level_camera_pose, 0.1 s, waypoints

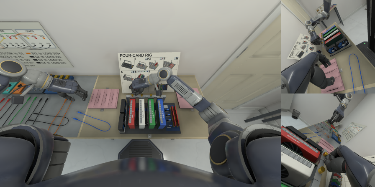R -35 524 334, -25 97 0, -97 -25 2, 0, tips 32 66 102, 20 42 63, 5 40 64, -10 37 59, -22 37 55. L -331 438 245, 0 100 0, -98 0 -18, 39, tips 15 -20 124, 23 -73 125, 7 -74 125, -10 -40 66, -21 -39 59. Base. Head 0 57. Camera 645, 0 84 54, 100 0 0
R491631333475597500403475502000t500500500i500500500m500500500r500500500l500500500 L417609311500600500402500482039t500500500i500500500m500500500r500500500l500500500 B500500500 E500500

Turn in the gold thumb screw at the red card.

R492631335474597500403474500000t504499500i500499500r500500501l500500501 Ll501499500 E499500
